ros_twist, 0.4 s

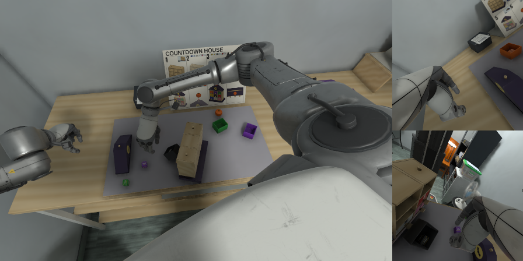R 515 -101 112, -1 0 -100, -63 78 0, 16, tips 15 26 134, 17 71 135, 7 47 79, -11 44 70. L 673 149 135, 1 0 -100, -91 42 -1, 18, tips 15 -27 134, 16 -75 135, 7 -47 80, -11 -43 71. Base. Head -33 55. Camera 117 -39 758, 47 -31 -82, -55 -84 0

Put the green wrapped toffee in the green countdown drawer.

right_twist: {linear: {x: -0.045, y: 0.217, z: -0.046}, angular: {x: -0.01, y: 0.00, z: 0.49}}
right_gripper: {position: 0.020}
right_thumb: {thumb_x: 0.001, thumb_y: 0.003, thumb_z: -0.001}
right_index: {index_x: -0.001, index_y: 0.002, index_z: 0.000}
right_middle: {middle_x: 0.000, middle_y: 0.000, middle_z: 0.000}
right_ring: {ring_x: 0.000, ring_y: 0.000, ring_z: 0.000}
left_twist: {linear: {x: 0.002, y: 0.103, z: 0.015}, angular: {x: 0.00, y: 0.00, z: 0.00}}
left_gripper: {position: 0.018}
left_thumb: {thumb_x: 0.000, thumb_y: 0.000, thumb_z: 0.000}
left_index: {index_x: 0.000, index_y: 0.000, index_z: 0.000}
left_middle: {middle_x: 0.000, middle_y: 0.000, middle_z: 0.000}
left_ring: {ring_x: 0.000, ring_y: 0.000, ring_z: 0.000}
cmd_vel: {linear: {x: 0.000, y: 0.000}, angular: {z: 0.000}}
head: {pan: 0.00, tilt: 0.00}
